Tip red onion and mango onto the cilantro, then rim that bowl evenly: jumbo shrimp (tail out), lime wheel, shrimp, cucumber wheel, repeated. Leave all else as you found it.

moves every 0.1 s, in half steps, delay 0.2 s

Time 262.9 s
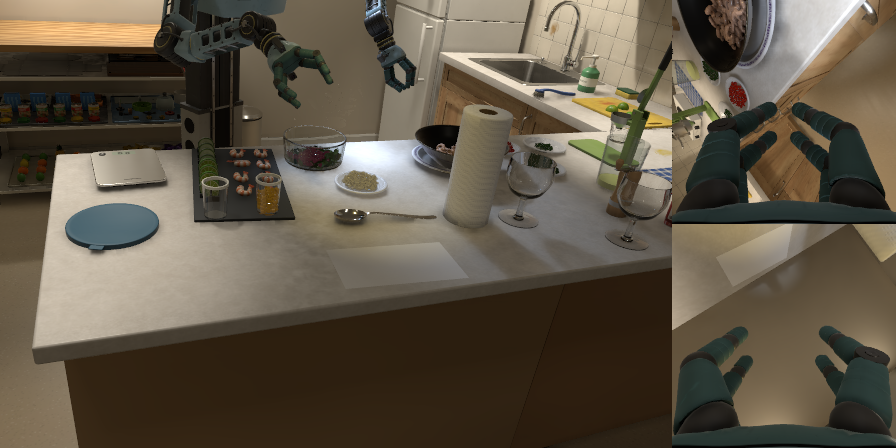C528 R490588565563541434562423511074t519455631i519545631m481545631r481455631e402593651 L569624732552581473430558540015t519516631i519485631m481484631r481515631e533553818

R408594501632578387500e530542571
R411596509620572401500e525536566
R417594515604564416500e522530560
R428586520588556430500e517524551
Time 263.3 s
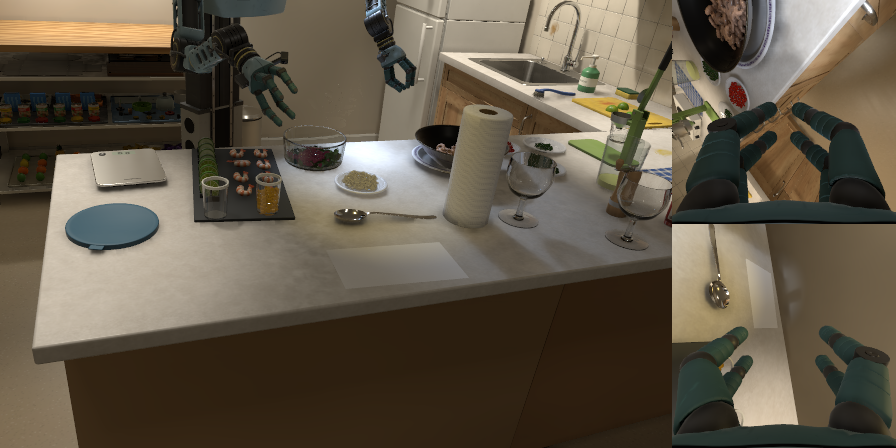C528 R475602564566547441486431429074t519455631i519545631m481545631r481455631e407601663 L569624732552581473430558540015t519516631i519485631m481484631r481515631e533553818

R439572519571546446500
R454554517553534461500
R470534512534522477500
R485518508517512488500
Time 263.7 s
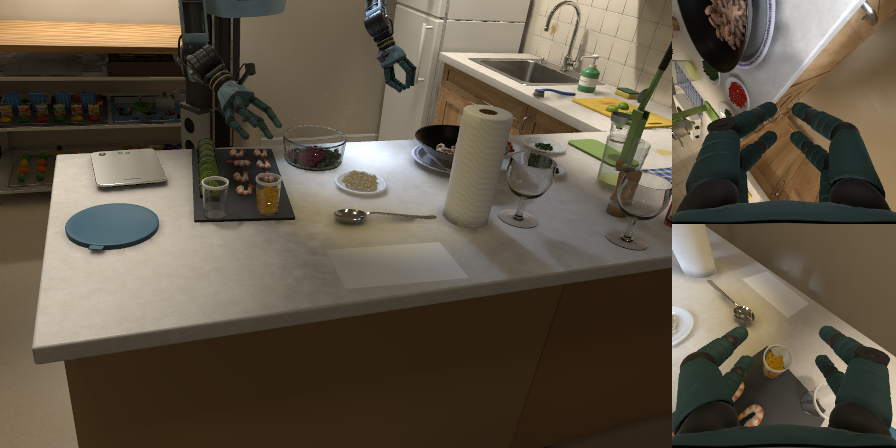C528 R464617567567549445443487419074t519455631i519545631m481545631r481455631e409605671 L569624732552581473430558540015t519516631i519485631m481484631r481515631e533553818

hold
hold
R497498501
hold
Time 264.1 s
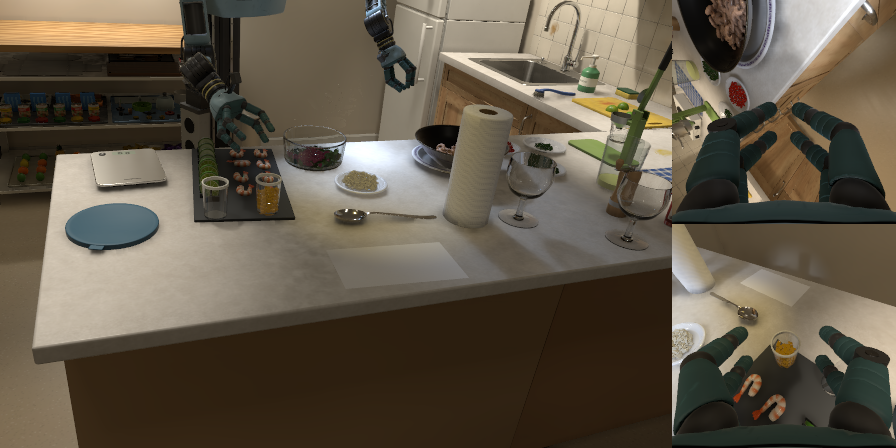C528 R461620568567550445437500423074t519455631i519545631m481545631r481455631e410605673 L569624732552581473430558540015t519516631i519485631m481484631r481515631e533553818

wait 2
R497512501
R497528501
R497558501
R497578501
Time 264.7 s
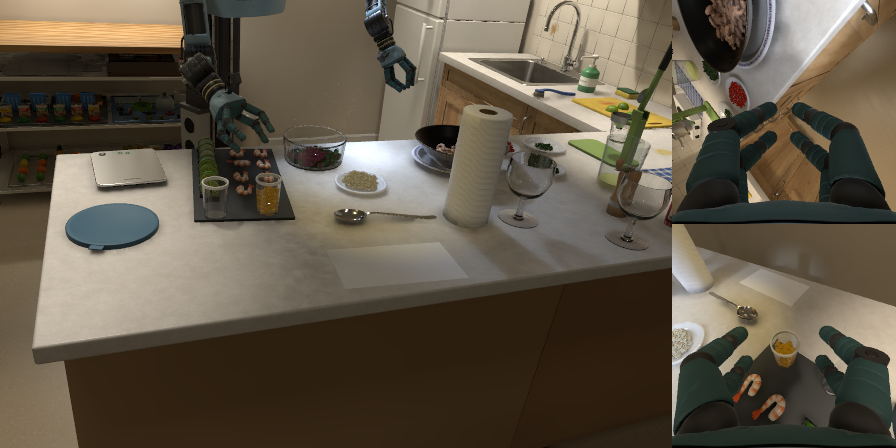C528 R461622568567550445437500423074t519455631i519545631m481545631r481455631e409605673 L569624732552581473430558540015t519516631i519485631m481484631r481515631e533553818

R497580501
R497566501
R499544502
R499524502
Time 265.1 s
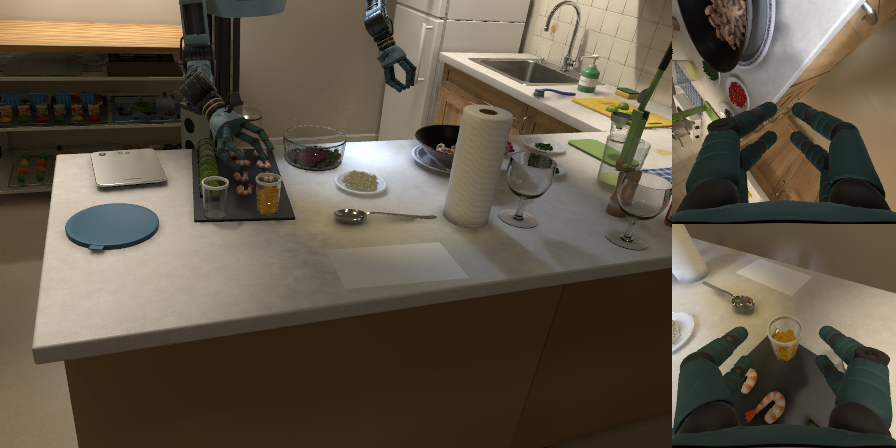C528 R461634568567550445437500422074t519455631i519545631m481545631r481455631e408606673 L569624732552581473430558540015t519516631i519485631m481484631r481515631e533553818

R499510502
hold
hold
hold
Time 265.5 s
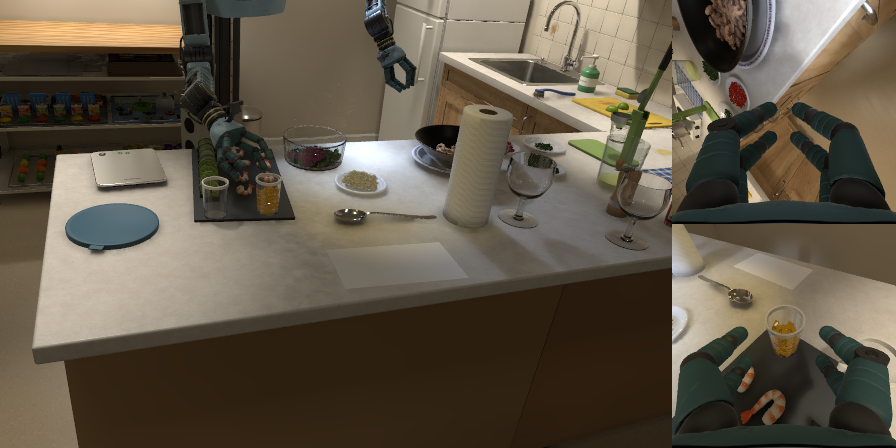C528 R461638568567550445437500423074t519455631i519545631m481545631r481455631e408606673 L569624732552581473430558540015t519516631i519485631m481484631r481515631e533553818

R510510489501500498500
R522520478
R537532467
R543536463
R540534464
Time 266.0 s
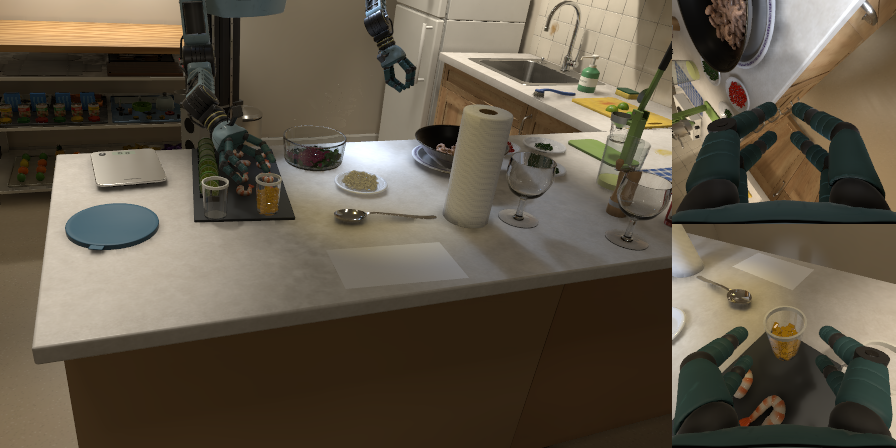C528 R464641565568550445437501422074t519455631i519545631m481545631r481455631e410604669 L569624732552581473430558540015t519516631i519485631m481484631r481515631e533553818

R535526470
R521516481
hold
R501500498
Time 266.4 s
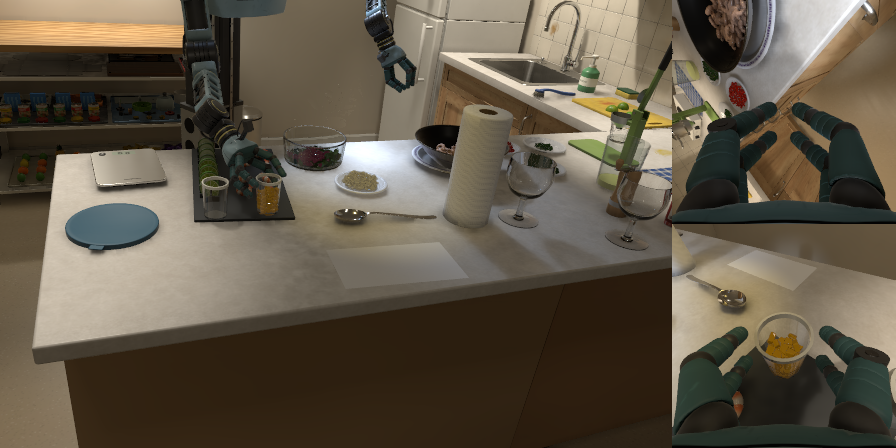C528 R471646560568550445437501422074t519455631i519545631m481545631r481455631e414599661 L569624731552581473430558540015t519516631i519485631m481484631r481515631e533553818

hold
hold
hold
Rt500512500i500488500m500488500r500512500
hold
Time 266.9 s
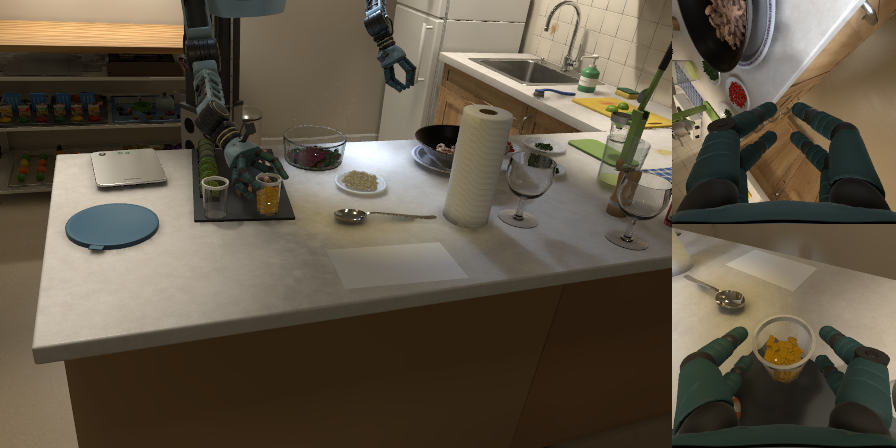C528 R471646559567550445437500423074t519455631i519545631m481545631r481455631e414598661 L569624732552581473430558540015t519516631i519485631m481484631r481515631e533553818

Rt500512500i500489500m500488500r500512500
Rt500512500i500488500m500488500r500512500
Rt500501500i500497500m500498500r500502500
Rt500504499i500492499m500494499r500505499
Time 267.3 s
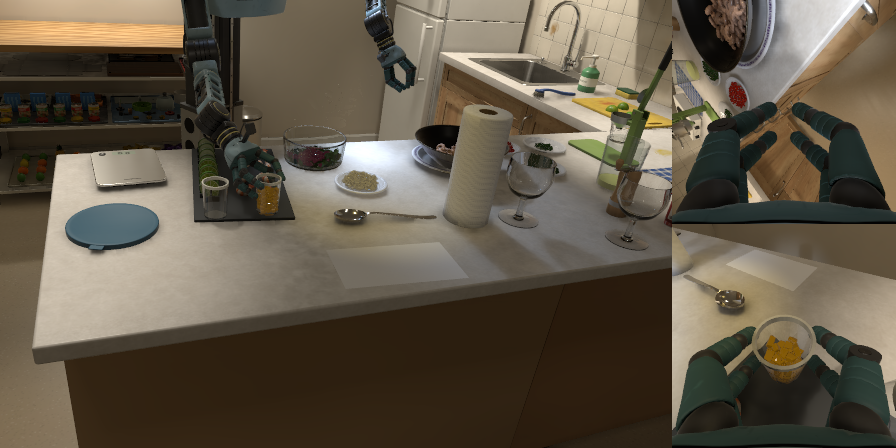C528 R471646559567550445437500423051t519467631i519534632m481533631r481468631e414598661 L569624732552581473430558540015t519516631i519485631m481484631r481515631e533553818

Rt500506499i500488498m500490498r500509498
Rt500507499
R499492502
R499482502
R499462506500496500500
R499438515500490500500
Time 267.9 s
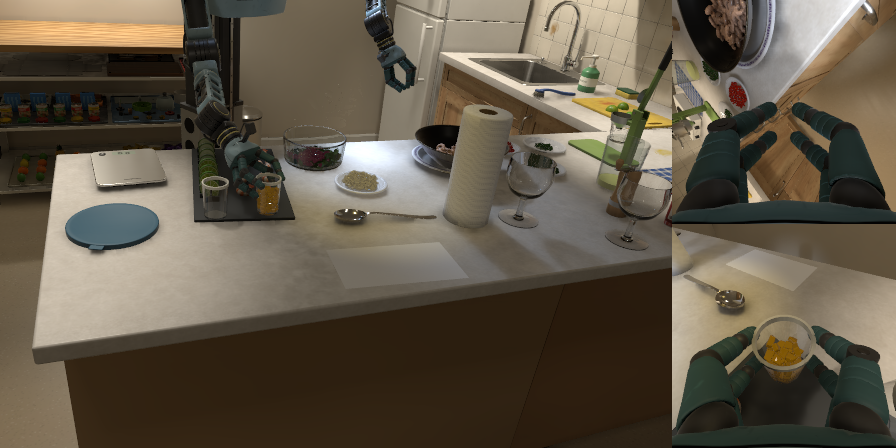C528 R471645559567550445437501423050t519467631i519533631m481532631r481468631e414598661 L569624732552581473430558540015t519516631i519485631m481484631r481515631e533553818

R503422539500480500500
R508414569500470500500
R514422598500462500500
R518432616498458499500
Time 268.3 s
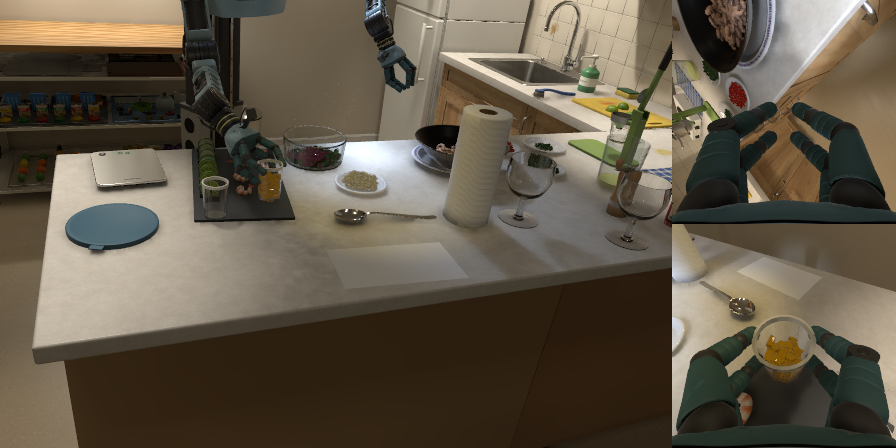C528 R472635564572550452444500417050t519467631i519533631m481532631r481468631e412601665 L569624731552581473430558540015t519516631i519485631m481484631r481515631e533553818

R520444626499458497500
R520454631499458497500
R521462633501458498500
R520468635501458498500
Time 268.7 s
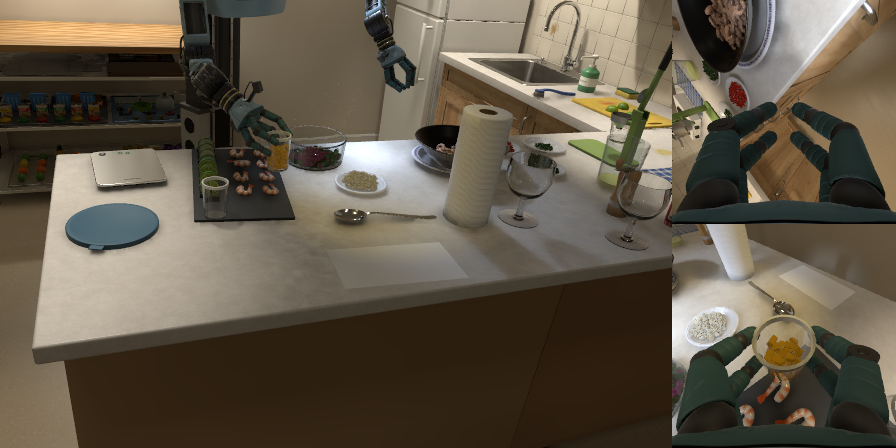C528 R475624584581550469464500407050t519467631i519533631m481532631r481468631e408606674 L569624732552581473430558540015t519516631i519485631m481484631r481515631e533553818

R522474636500456500500
R522480636500454500500
R521486624501454498500
R516494604501456498500e493504519
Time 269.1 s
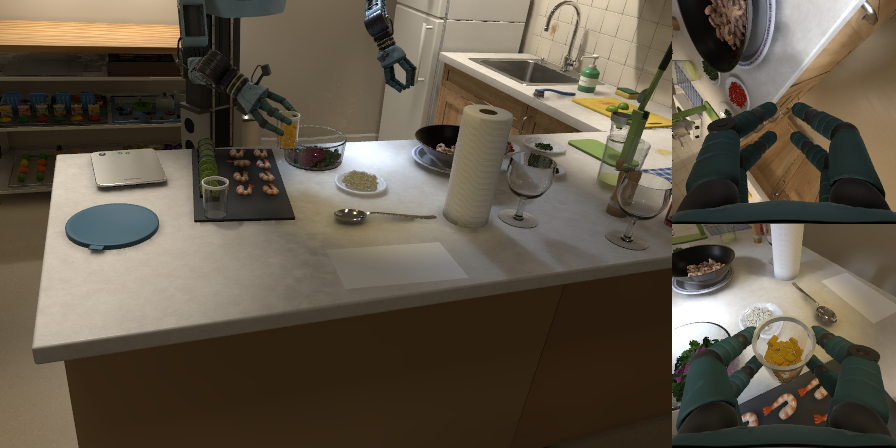C528 R479620607585551488487500401050t519467631i519533631m481532631r481468631e404609683 L569624732552581473430558540015t519516631i519485631m481484631r481515631e533553818

R510500574501464498500
R506502546501476498500
R503502521
hold
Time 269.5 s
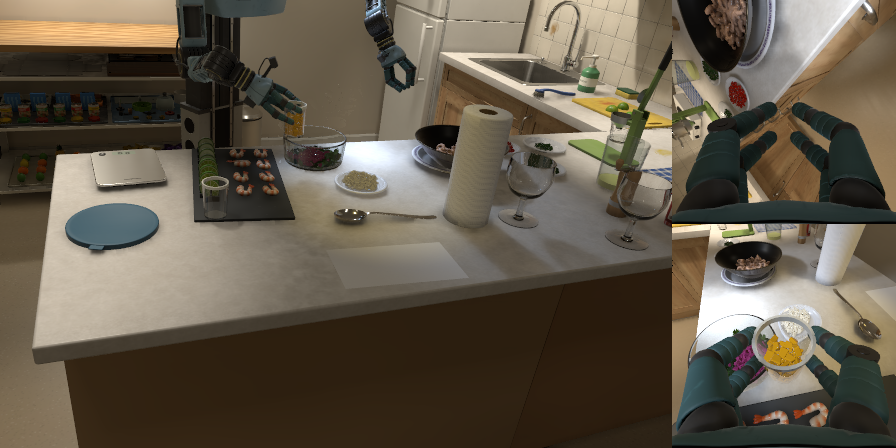C528 R482620622586550507508500400050t519467631i519533631m481532631r481468631e402610686 L569624732552581473430558540015t519516631i519485631m481484631r481515631e533553818

R498500504500498500500
R497498501500498500500
hold
hold
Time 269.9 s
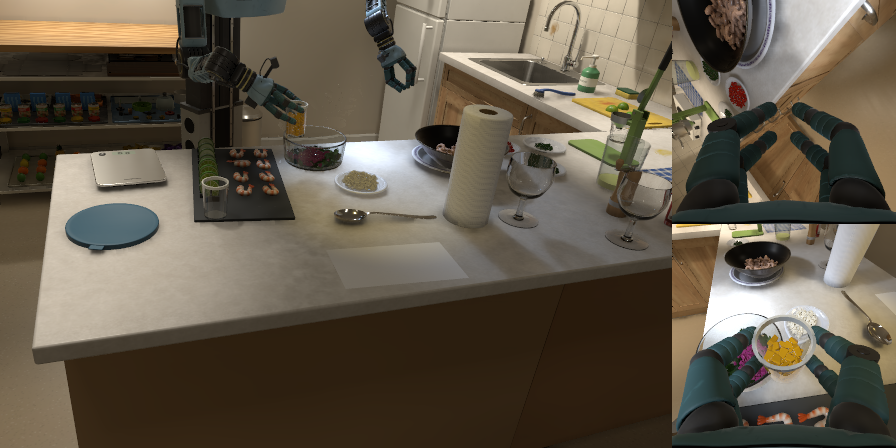C528 R482620623586550509510500400050t519467631i519533631m481532631r481468631e402610686 L569624732552581473430558540015t519516631i519485631m481484631r481515631e533553818

hold
hold
R505496507485500508500
R513492513469500518500
R522490522448500528500
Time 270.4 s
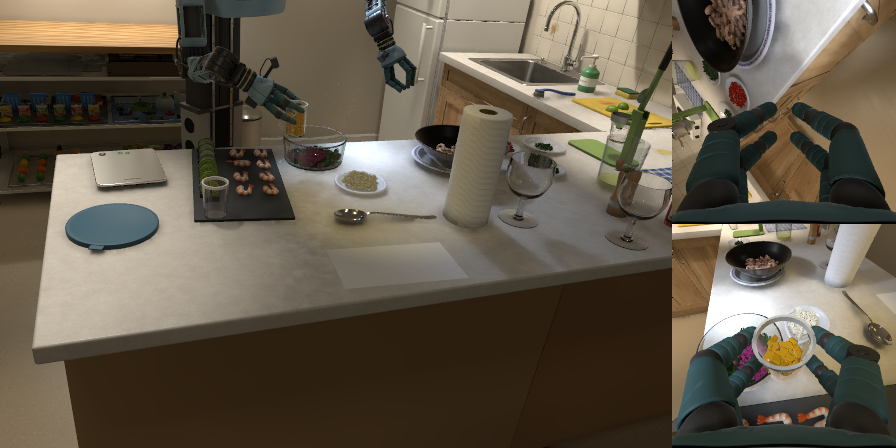C528 R482620623586550509510500401050t519467631i519533631m481532631r481468631e402609685 L569624732552581473430558540015t519516631i519485631m481484631r481515631e533553818

R529488528436500535500
R526492529430500537500
R521496526429500539500
R513504524430500537500
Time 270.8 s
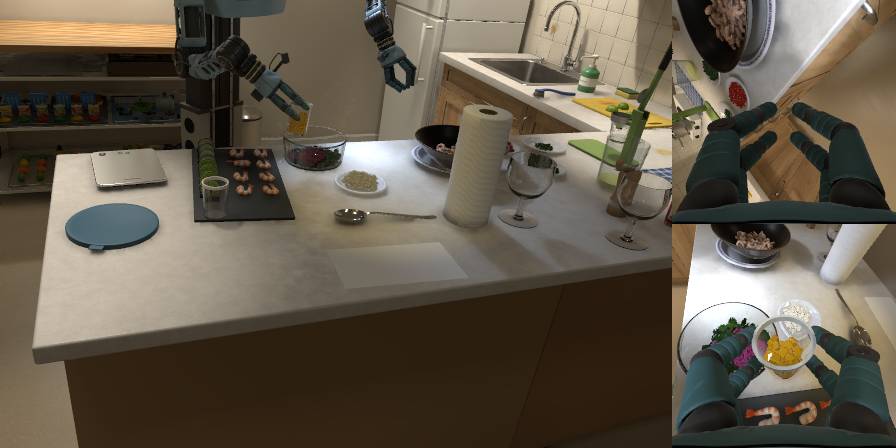C528 R486619626576564492513473404050t519467631i519533631m481532631r481468631e400610688 L569624732552581473430558540015t519516631i519485631m481484631r481515631e533553818

R511508523433500536500
R509512522436500535500
R508510520438500534500
R508510520442500531500
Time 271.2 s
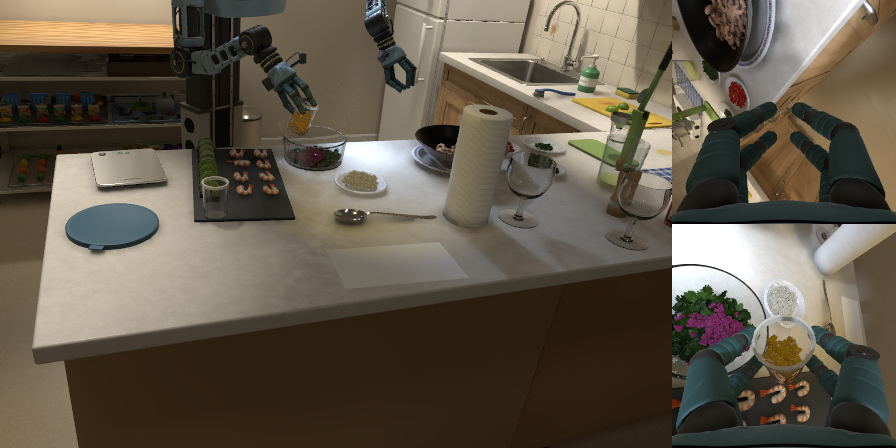C528 R489620629561571464522441422050t519467631i519533631m481532631r481468631e397610691 L569624732552581473430558540015t519516631i519485631m481484631r481515631e533553818

R508508520446500529500
R508508520448500528500
R508506520450500529500
R508506520450500529500t500510499i500487498m500488498r500512498
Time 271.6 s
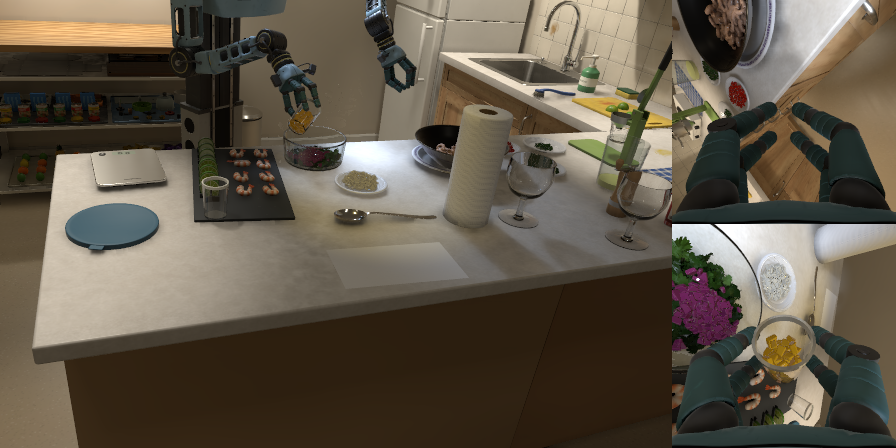C528 R490622632549565441535424445050t519467631i519533631m481532631r481468631e397610693 L569624732552581473430558540015t519516631i519485631m481484631r481515631e533553818

R507506521450500529500
R508506520449500526500
R506504519449500526500
R505502516451500527500
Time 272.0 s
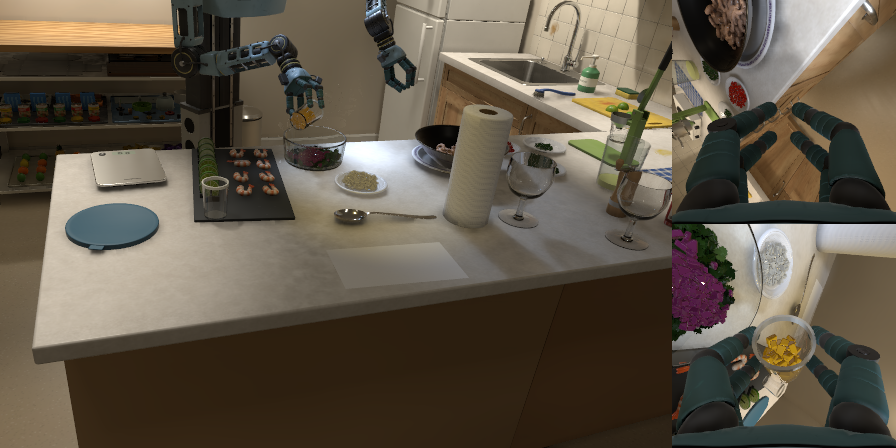C528 R492623635538552424548418468049t519468631i519533631m481532631r481468631e398611695 L569624732552581473430558540015t519516631i519485631m481484631r481515631e533553818

R504500515450500529500
R505500513450500529500
R505500513450500529500
R505500513451500527500
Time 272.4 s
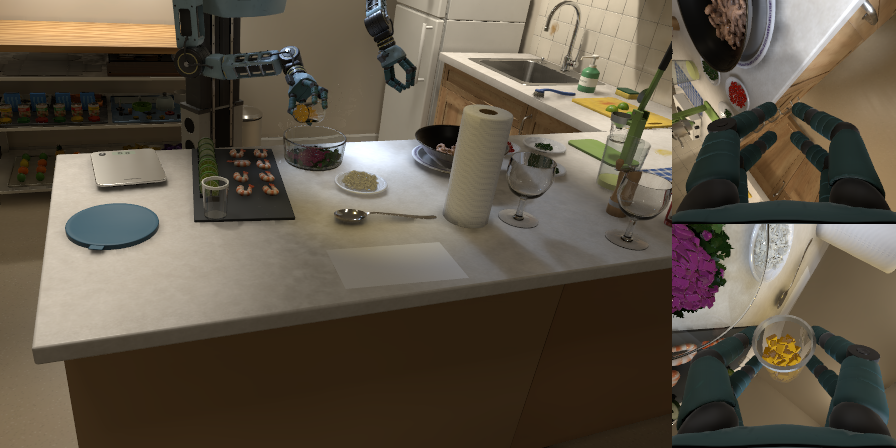C528 R493623637531534411561421492049t519468631i519533631m481532631r481468631e400610694 L569624732552581473430558540015t519516631i519485631m481484631r481515631e533553818

R505500513451500527500
R505498512454500524500
R504500511461500521500
R501498507475500514500
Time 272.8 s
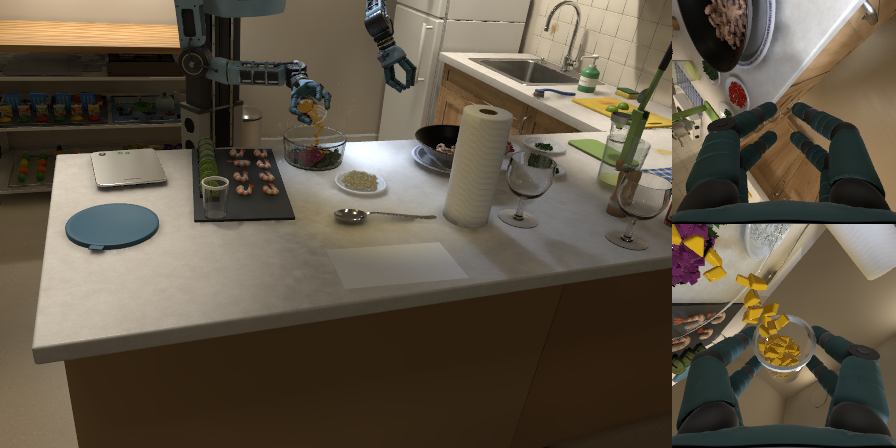C528 R495623640528512405573433513049t519468631i519533631m481532631r481468631e403610692 L569624732552581473430558540015t519516631i519485631m481484631r481515631e533553818

R498500504
hold
hold
hold
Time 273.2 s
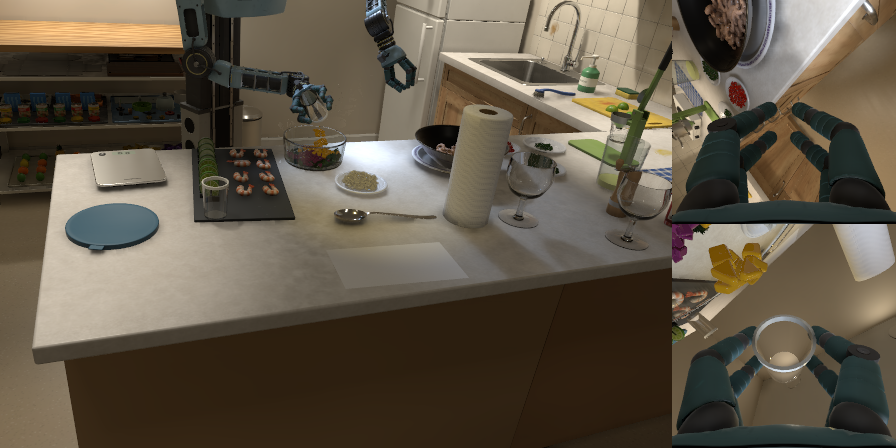C528 R495623641527500404578442522049t519468631i519533631m481532631r481468631e405610691 L569624732552581473430558540015t519516631i519485631m481484631r481515631e533553818

hold
hold
R495500497
hold
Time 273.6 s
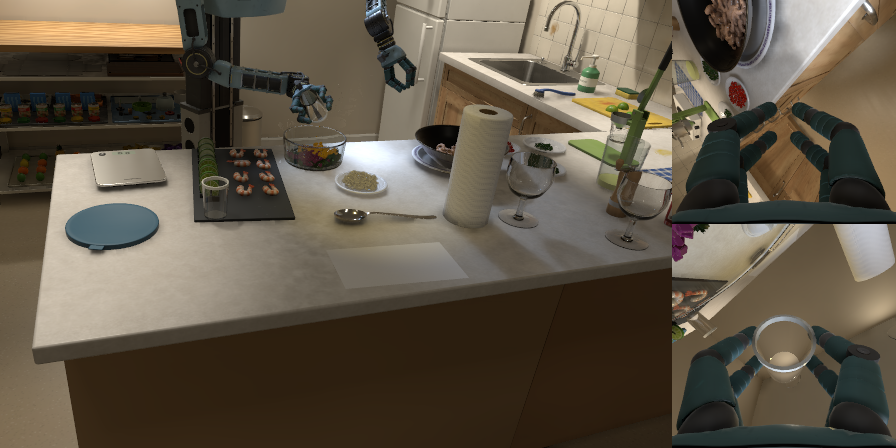C528 R495623641527500404578442522049t519468631i519533631m481532631r481468631e405610691 L569624732552581473430558540015t519516631i519485631m481484631r481515631e533553818

hold
hold
hold
R496498496513500491500
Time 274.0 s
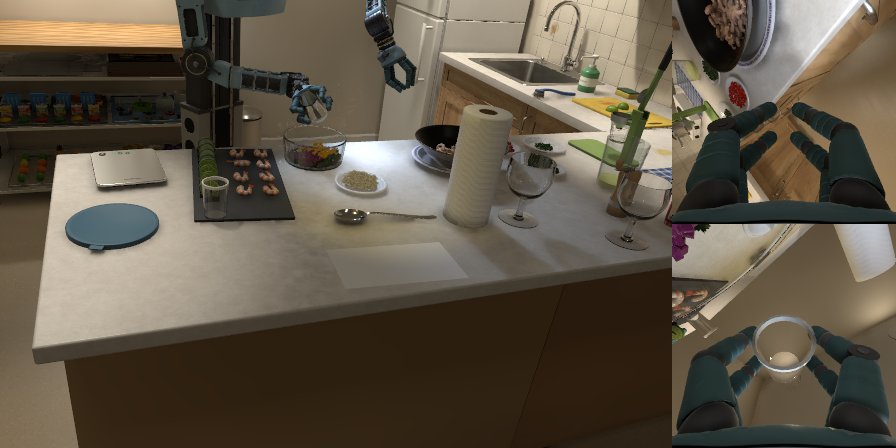C528 R495623641527500404578442522049t519468631i519533631m481532631r481468631e404610691 L569624732552581473430558540015t519516631i519485631m481484631r481515631e533553818

R493496492529500481500
R489496486554500469500
R485496481571500460500
R483496476584500452500e473502518
R482494473587500450500e476500513
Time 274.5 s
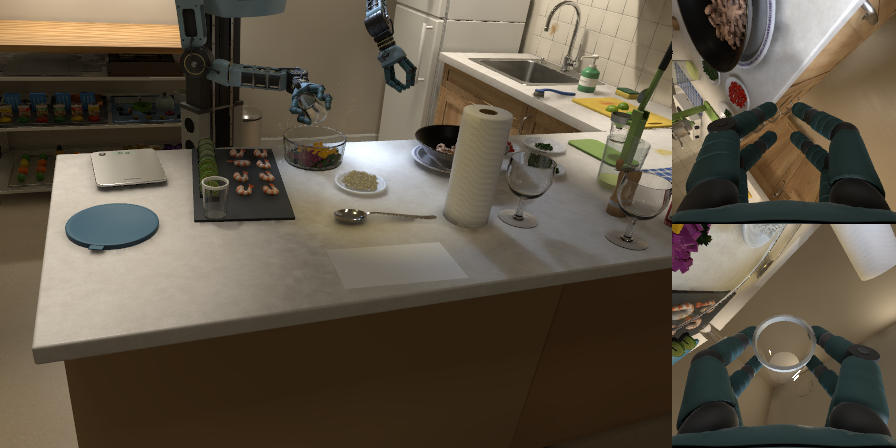C528 R494623639528516405571430510049t519468631i519533631m481532631r481468631e402610693 L569624732552581473429558540015t519516631i519485631m481484631r481515631e533553818

R481490471588500448500e479500505
R478484467588500448500
R477482462588502448500
R473480451587508447500
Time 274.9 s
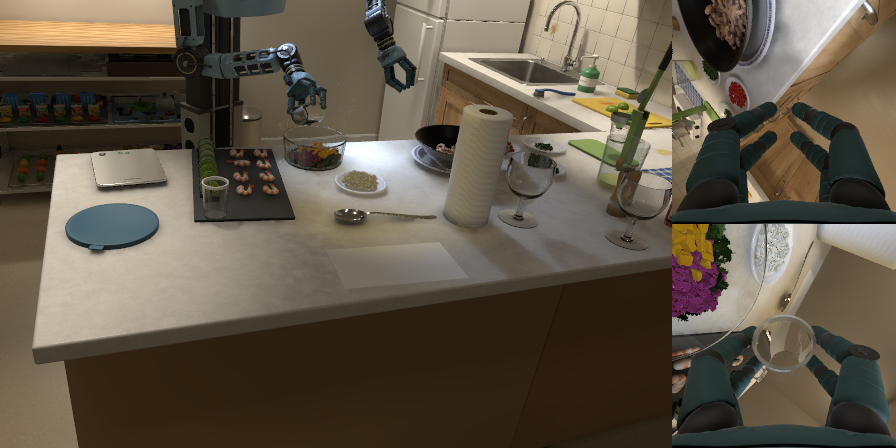C528 R492623635538551423549418469049t519468631i519533631m481532631r481468631e398610695 L569624732552581473430558540015t519516631i519485631m481484631r481515631e533553818

R468486420576520451500
R462494387563532453500
R458504363552540459500
R457510353545542460500
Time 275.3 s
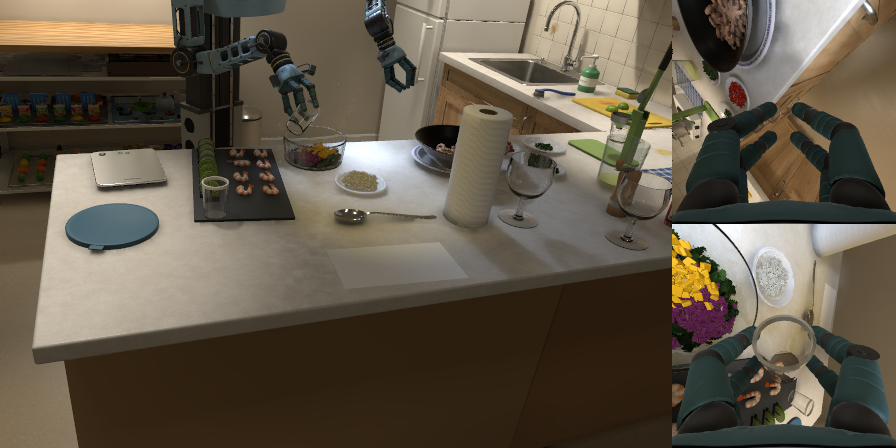C528 R488621625552569449522432430049t519468631i519533631m481532631r481468631e400610691 L569624732552581473430558540015t519516631i519485631m481484631r481515631e533553818

R457516352539542461500
R457520352537542461500
R457524352535542457500
R457530353531542455500
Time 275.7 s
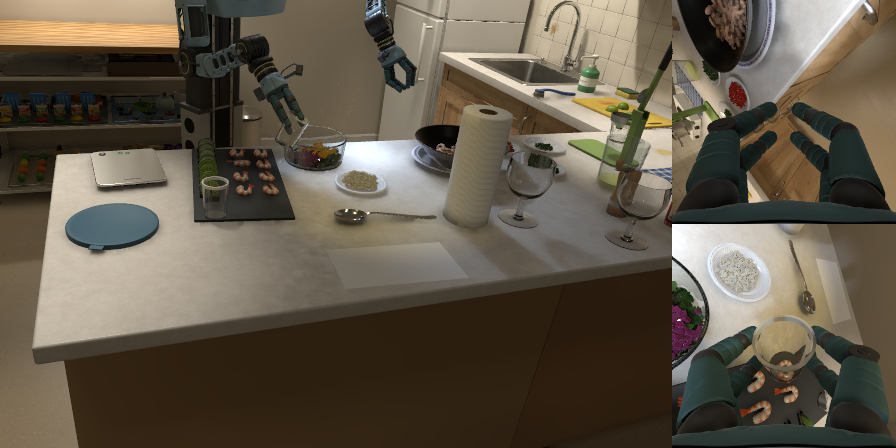C528 R481623601557569455490452413049t519468631i519533631m481532631r481468631e407608682 L569624732552581473430558540015t519516631i519485631m481484631r481515631e533553818

R458538354528544452500
R459548361527544451500
R464560379523544449500
R470572403519540453500
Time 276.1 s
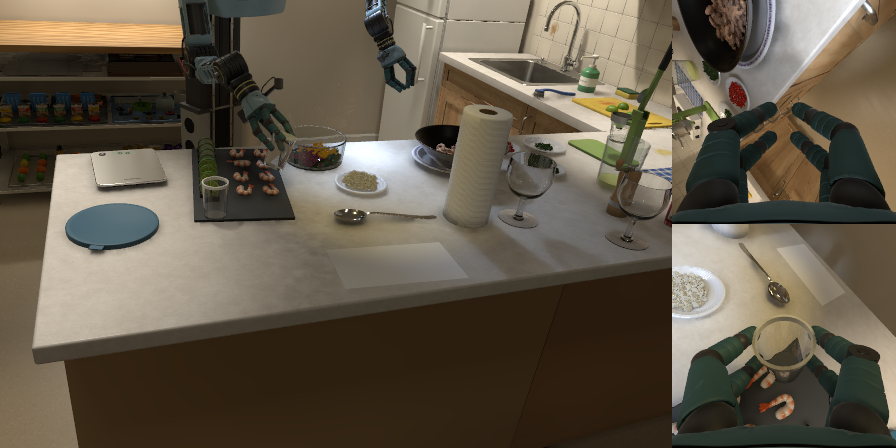C528 R475628576564561454459477412049t519468631i519533631m481532631r481468631e411604670 L569624732552581473430558540015t519516631i519485631m481484631r481515631e533553818

R481574439512530468500
R489568472506518483500
R496552494
R496538503
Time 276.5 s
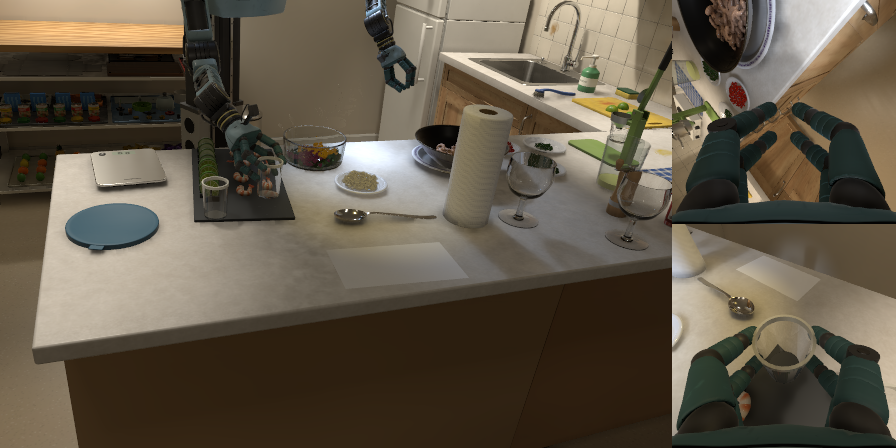C528 R471639560568550446438499421049t519468631i519533631m481532631r481469631e414599662 L569624731552581473430558540015t519516631i519485631m481484631r481515631e533553818

hold
hold
R499502502
hold
